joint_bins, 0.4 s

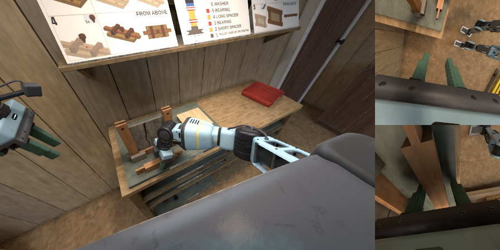R joints 66 16 -78 71 74 -68 131, 476 -15 44, -5 33 -94, -99 -16 0, 50. L joints 85 52 -56 112 -84 102 -20, 415 228 364, 5 -23 -97, -98 -19 0, 34. Torso joints 512. Base. Head -20 45. Camera 97 -28 659, 67 -24 -71, -34 -94 0

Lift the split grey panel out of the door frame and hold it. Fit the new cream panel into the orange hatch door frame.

134 133 131 141 129 119 136 115 128 128 128 128 128 128 128 78 128 128 128 128 128 128
